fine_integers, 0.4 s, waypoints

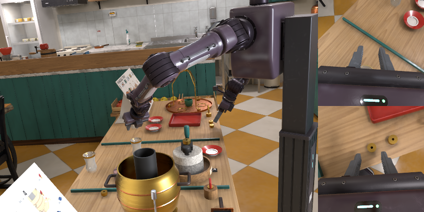R 340 -162 58, 48 13 -87, 26 -96 0, 44. L 568 258 131, 62 -33 -71, -47 -88 0, 34. Base. Camera -385 1242 651, 59 -75 -30, -80 -59 -10
33975,-16233,5762,-29457,-3984,-7929,4438,56757,25795,13071,26633,-6713,10972,3422,0,0,0

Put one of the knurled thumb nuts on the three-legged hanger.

36316,-15951,1953,-29390,-3926,-7814,4438,56766,25790,13064,26631,-6712,10971,3422,1,-3,2
